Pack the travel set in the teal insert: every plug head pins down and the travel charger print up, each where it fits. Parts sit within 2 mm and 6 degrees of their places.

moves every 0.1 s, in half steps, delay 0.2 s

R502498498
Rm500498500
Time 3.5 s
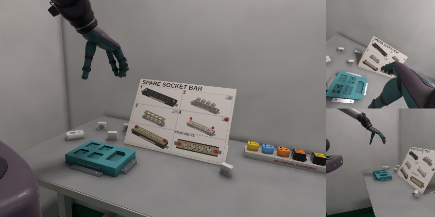C516 R455522412500600500562500578096t515488623i521606624m504606625r487607622l472604602e432431309

Ri498500500m500481499r500489501l500498501
Ri496500500m500456485r500458494l502476507
Ri495500500m502445462r502437467l506446496
Rm502459456r503450448l507439468
Ri498500500m502483469l505462455
Rl501489465
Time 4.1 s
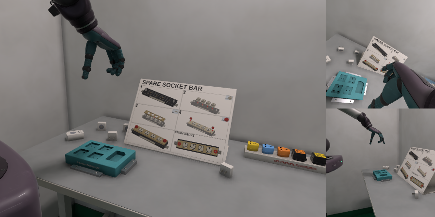C516 R455522412500600500562500578073t515488623i516605624m505547591r489543590l477549597e432431309

Rm500499494l500500486
Rt500501500i500499500m500500496r500501495l500501494
R500510498t500512501i500489501
R501524496t500514501i500488501
R507550496500504500500t500515501i500485501r500500499
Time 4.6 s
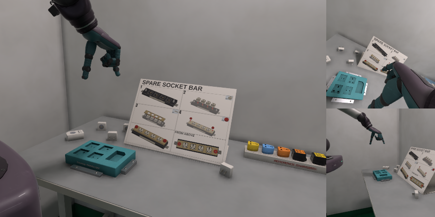C516 R455523412500600500562500578066t515491624i516601625m506544575r490540567l478539560e432431310

R518574498500508500500t500513500i500486500
R540596497500520500500t500507500i500493500m500500499l500500499
R567608497500534500500t501521498i501480498m500500497r500500497l501501498
R594608497500546500500t500508500i500492500m500500499r500500499l500500499
R612600497502556500500t501520497i501481497m500500498r500500498l500500498
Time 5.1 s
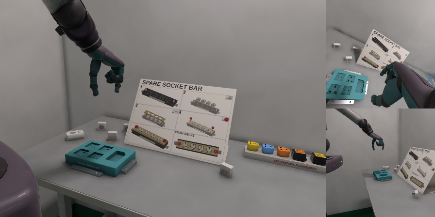C516 R461540412500600499570500571034t515512624i516580625m506544573r490540566l479539559e433432322

R627586498502562500500t499492501i499509501m500500502r500500502l500500501
R634574496502566500500
R641562496502568500500
R641554496500570498500
R641548496500570498500
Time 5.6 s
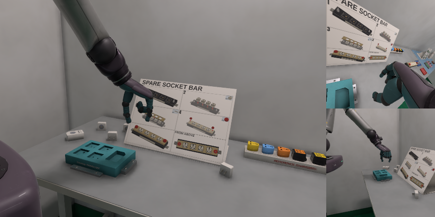C516 R489559412499600500595501532034t515513625i515581626m506544574r490540566l479539559e436441348

R639542497500570498500
R638536495502570500500
R638530495502568500500
R638526495500568500500
R639520497500568498500
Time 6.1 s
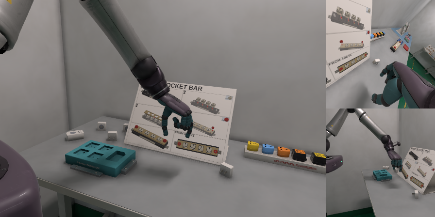C516 R520569412499600500598501478036t515512625i515582626m506544574r490540566l479539559e450456366

R631516497500564500500
R616514496500558500500
R591516495500546500500
R567520497500534500500
R541522499502520498500
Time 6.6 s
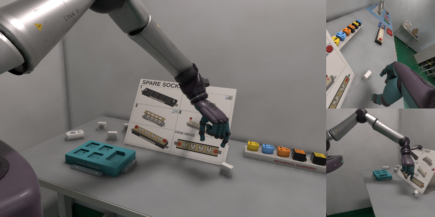C516 R548573412499600500577500436036t515512625i515582626m506544574r490540566l479539559e469476375

R520522497502510498500
R508518498
R502514498500502500500
hold
hold
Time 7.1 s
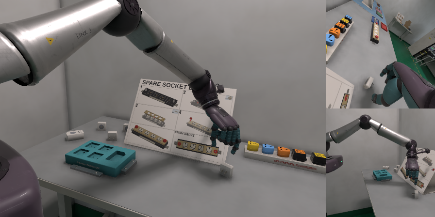C516 R553578412500600500570500429036t515512625i515582626m506544574r490540566l479539559e474484377

R500500498
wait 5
R499498496
hold
hold
hold
R507508494
R515520493
R522544489
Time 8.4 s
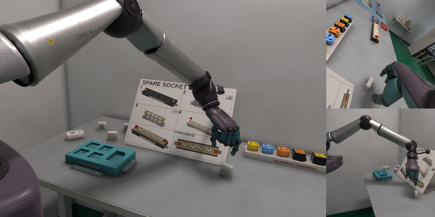C516 R553578412500600500570500429036t515512625i515582626m506544574r490540566l479539559e474485377

R526560488500502500500
R520564489e529552502
R511558493
R502544498502500500500
R500532498
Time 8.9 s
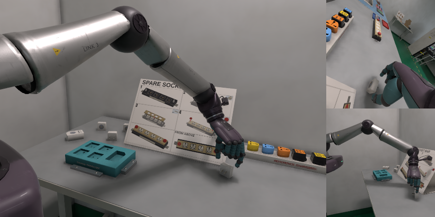C516 R558590410500600499570500428036t515512625i515582626m506544574r490540566l479539559e479494377

R500520498
R500514498
R500508498
hold
hold
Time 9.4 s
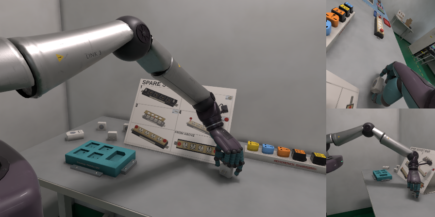C516 R558596410500600500569500428036t515512625i515582626m506544574r490540566l479539559e480497378

hold
R500500498t500507500i500494500
R498500500t500513500i500488500
Ri500488500
Rt501511498i501490498m500500499r500500499l500500499
Rt502523493i503477493m500500497r500500497l500500497
Rt504535487i505467487l501500497
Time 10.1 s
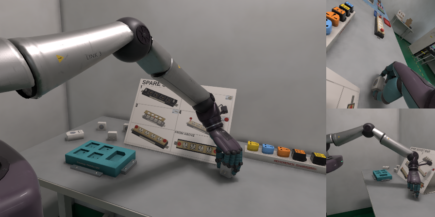C516 R558596411500600500570500428022t515521625i515573626m506544574r490540566l479539559e480498378

Ri505467487m500500497r500500497
R500496498t503534488i503466487m500500497r500500497l501501498
R500484498t505534487i503466486m500500497l500500498
R499468496t504531489i505470489m500500497r500500497l500500498
R495440495500494500500t503527491i502473491m500500497r500500497l500500498
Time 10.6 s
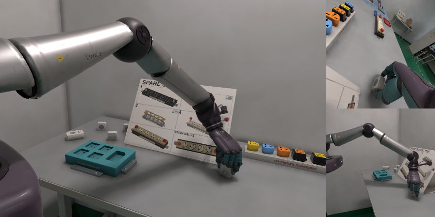C516 R558596411500600500570500428019t515523624i516572625m506544570r490540562l479540556e480498378

R488420492500486500500t503524493i504476493m500500497l500501498
R473418488500468500500t502521494i504479494m500500497r500501497l500501498
R459434483500452500500t501519495i503481495m500500497l500501498
R450460479500440500500t501518495i502482495m500501498
R448482477500436500500t501519495i502481495m500501498r499501499l500501499
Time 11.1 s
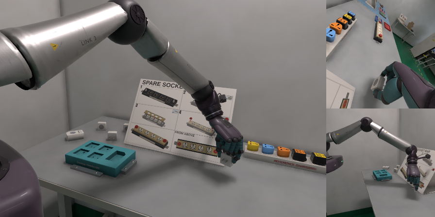C516 R555582410500600500578500437020t516523624i516572625m506544565r490541558l479541552e473480375

R446496478500436500500t501521494i503479494
R446498478500436500500t501524493i503475493r499501499
R444498478500436500500t502526492i504474492r500501499e469446470
R446498478500434500500e473452471
R446500478500434500500e472460476
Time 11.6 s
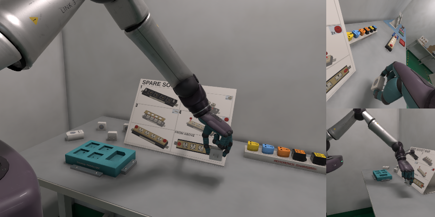C516 R543579405500600500598500481020t515523624i515572625m506545562r490542556l478542551e464464369

R446500478500434500500
R446500478502436500500t502526492i502473491r500501500
R446500478502436502500
R446506478500436502500
R448516479500438502500
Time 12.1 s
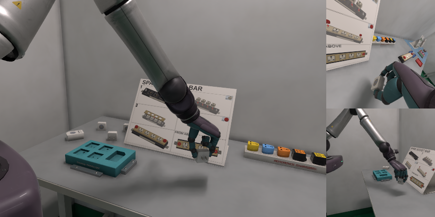C516 R532579401501600500595499532020t515523624i515572625m506545562r490543556l478542551e456458366

R457542481500448500500t502525493i504475493e475542551
R468564485502460500500e486566565
R481568490502476500500t502523493i504477493e495572561
R493558495t502522494e504562544
R497542497500496500500t502521494i504478494e505544530
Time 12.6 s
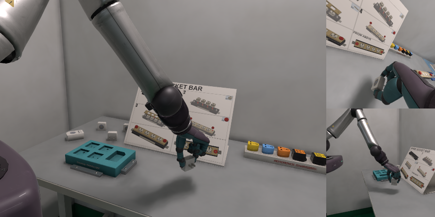C516 R522587397500600500574500567020t515523624i514572625m506545562r490543556l478542551e451466376

R500530498t502522494
R500518498t502523493i503477493
R500510498t502524493i503475492
hold
Rt502525493i503474492
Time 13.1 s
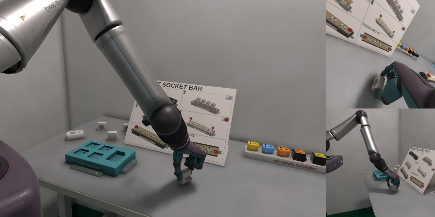C516 R521595397500600500572500569020t515523624i515572625m506545562r490543556l478542551e452473380

R502500498
hold
Rt503525493i504475493
Rt502519495i503481495
Rt501506499i501494499
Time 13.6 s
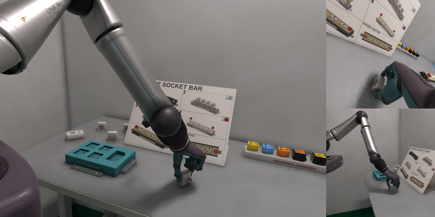C516 R521596397500600500572500569020t515523624i515572625m506545562r490543556l478542551e452473380

Rt500499500i499501500
Rt500497500i499503500
Rt500495500i500505500
Rt500489500i500510500m500499505r500498503l500498504
Rt500491500i500507500m500499506r500499503l500499503
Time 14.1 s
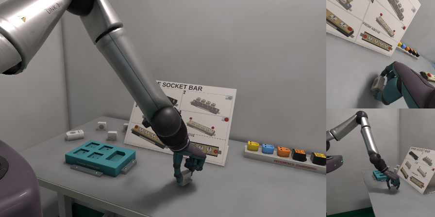C516 R521596397500600500572500569024t515520624i515575625m506545562r490543556l478542551e452473380

Rt500495500m500501507r500498506l501498506
Rm500500506r500500504l500500503
Rm500500505r500500504l500500503
Rm500499504r500500502l500500502
R498500498497500497500r500500502
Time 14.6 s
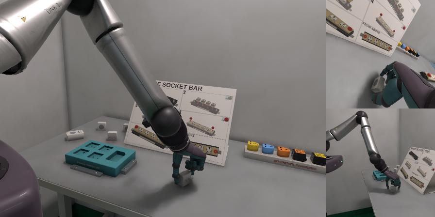C516 R521596397500600500572500569037t515511624i515582625m506544571r490541562l478540557e452473380

R496498501491500490500
R495498503481500482500r500499502l501500501
R493500504471500474500
R493502506463500465500
R492504508458498460500
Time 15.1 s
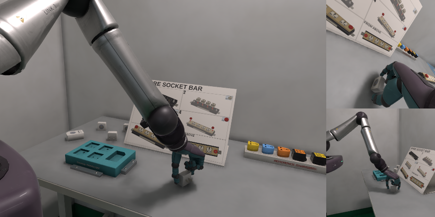C516 R521596397507599493572500569037t515511624i515582625m506543574r490541565l479540559e443476384

R490502510453498455500
R490504509453498455500
R492504508460500460500
R493504506468500466500
R497504503476500475500
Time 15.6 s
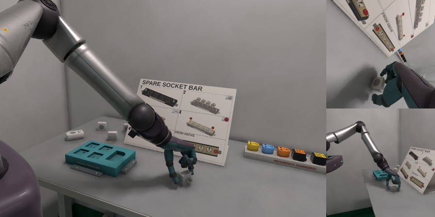C516 R520596398536585462572501570036t515511624i515582625m506543574r490540566l479540559e416494390

R496506501481498482500
hold
R500504498495500495500
hold
hold
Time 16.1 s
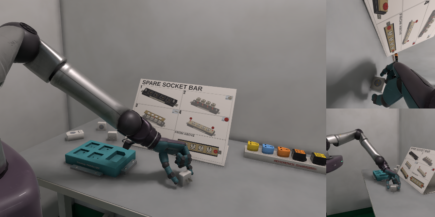C516 R520597398549571450571500570036t515511624i515582625m506543574r490540566l479540559e408504391

R502500498
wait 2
Rt500506500i500494500
Rt500512500i500488500
Rt500512500i500488500
Rt501504500i501496500
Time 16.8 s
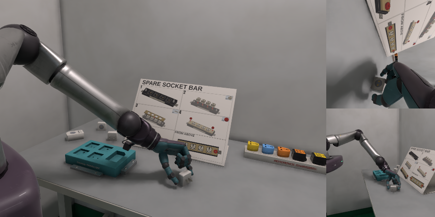C516 R520597398549571450572500570032t515514624i515579625m506543574r490540566l479540559e408504391

Rt501516496i502483496m500500498r500500498l500500499
Rt503531490i505469489m500500497r500500497l500500497
R500496498t504539484i506461483m500500497
R500484498t504537486i505462484m500500497r500500497l501500498
R498468498t504537485i504461483m500500497r500500497l501501498
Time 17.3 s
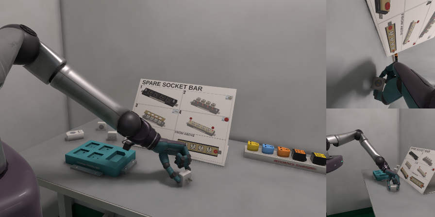C516 R520597398549571450572500570019t515523624i517571625m506543572r490540564l479540557e408504391

R496436499502502502500t504535487i504464485m500500497l501501498
R486412503507506505500t504531489i504468488m500500497r500500497l500500498
R464398514516514515500t504526492i502472491m500500497l500500498e532344450
R440404526526526523500t505524493i499474491m500500497r500501497l500500498e546328430
R422430534537534528500t506523493m500500497l500501498e543352427
